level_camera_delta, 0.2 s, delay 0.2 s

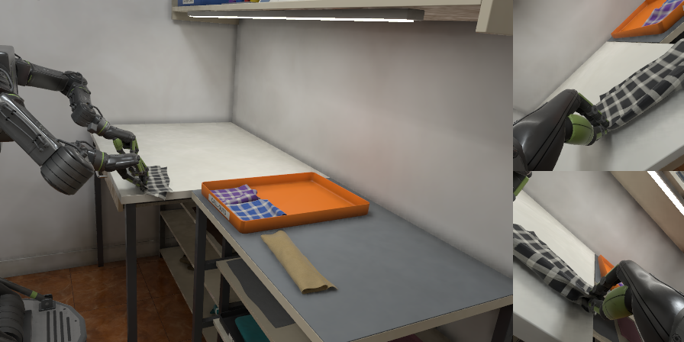R -329 482 1320, 52 82 23, 71 -57 42, 0, tips 16 35 125, 23 50 126, 8 48 126, -10 43 56, -22 42 51. L -424 480 1533, 24 97 11, -91 26 -32, 0, tips 15 -39 125, 25 -47 125, 6 -49 127, -10 -43 56, -22 -42 51. Base. Camera 1318, 2 30 95, 100 -7 0

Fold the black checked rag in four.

R470509533501500496500t501522491i497488495m497489493r500500500l501500501 L470508531507500485500t503476490i495509496m498512493r500500500l501501501 B500500500
